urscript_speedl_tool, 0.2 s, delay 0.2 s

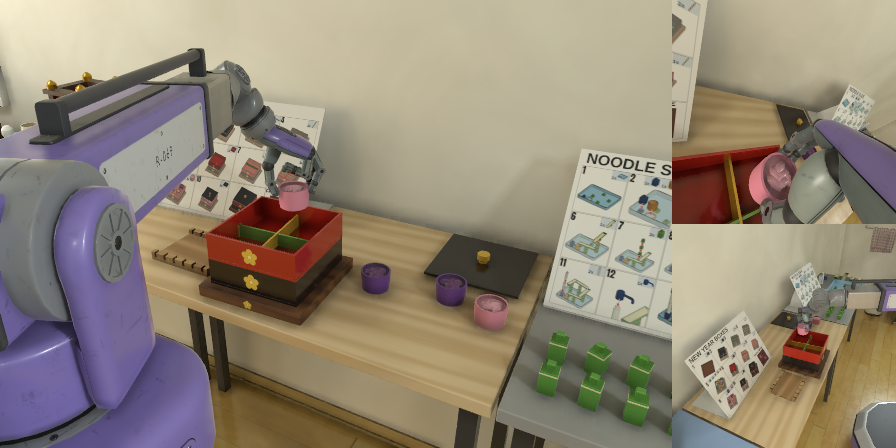R -81 422 987, 0 100 -1, 96 0 30, 52, tips 15 13 122, 24 80 123, 7 79 123, -8 29 67, -17 31 59. Base. Camera 619, 0 45 89, 100 0 0

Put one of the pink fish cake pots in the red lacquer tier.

speedl(in_tool([0.079, -0.046, 0.051, -0.01, 0.01, -0.11]), a=5)
rq_move(154)
set_thumb([0.001, 0.013, -0.004])
set_index([0.000, 0.000, 0.000])
set_middle([-0.005, -0.003, 0.000])
set_ring([0.000, 0.000, 0.000])
set_little([0.000, 0.000, 0.000])
set_base([0.000, 0.000, 0.00])
